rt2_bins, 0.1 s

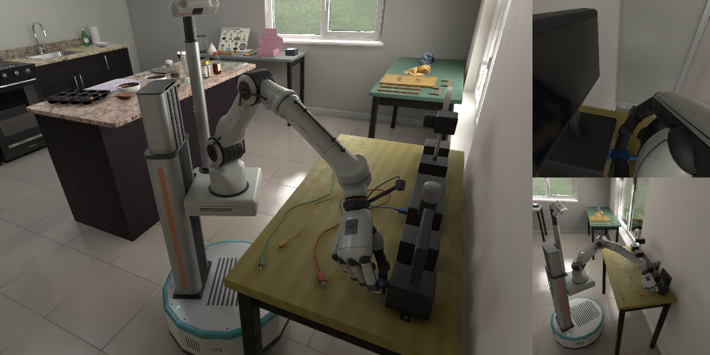R 548 -607 25, 44 -22 -87, -49 -87 -3, 1, tips 22 51 154, 31 82 157, 9 64 89, -15 61 79, -31 60 72. Base. Camera 326 -1231 681, -8 87 -49, 100 7 -4

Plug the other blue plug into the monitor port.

0 130 128 128 128 127 128 254 128 128 128 128 128 128 128 128 128 128 128 128 128 128 128 128 128 128
